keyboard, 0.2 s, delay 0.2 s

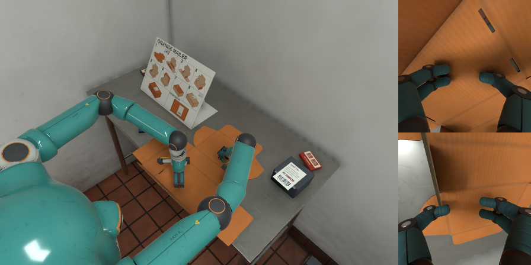R 149 934 655, -10 96 28, -72 -26 64, 48, tips 0 -33 129, 12 32 131, -12 32 130. L -63 969 619, 1 100 -1, 0 1 100, 47, tips 0 33 130, 12 -32 131, -12 -32 131. Base. Camera 972, 1 74 67, 100 -2 0

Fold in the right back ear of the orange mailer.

R> a13 r7 s13 L> z6
